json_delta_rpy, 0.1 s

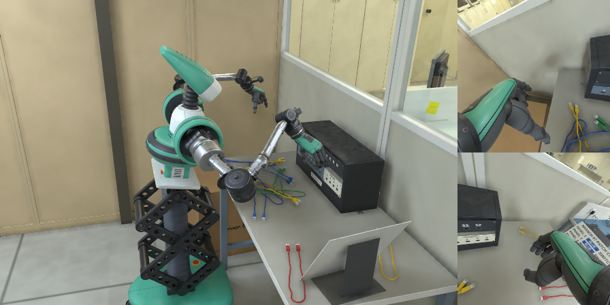R 486 -343 1051, 13 15 -98, 77 -64 0, 40, tips 15 19 124, 21 74 125, 4 74 125, -13 75 122, -28 77 109. L 492 341 1053, 14 -17 -98, -76 -64 0, 72, tips 15 12 123, 15 -105 124, 6 -44 75, -10 -40 66, -21 -39 60. Base. Camera -201 -1743 1776, 22 89 -41, 97 -24 0

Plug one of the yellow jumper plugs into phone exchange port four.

{"left": {"position": {"x": 0.1, "y": -3.5, "z": -1.7}, "rotation": {"roll": -0.2, "pitch": 0.0, "yaw": -0.3}, "grip": 0.73, "thumb": {"thumb_x": 0.0, "thumb_y": -2.4, "thumb_z": 0.9}, "index": {"index_x": 0.1, "index_y": 5.6, "index_z": 0.7}}}
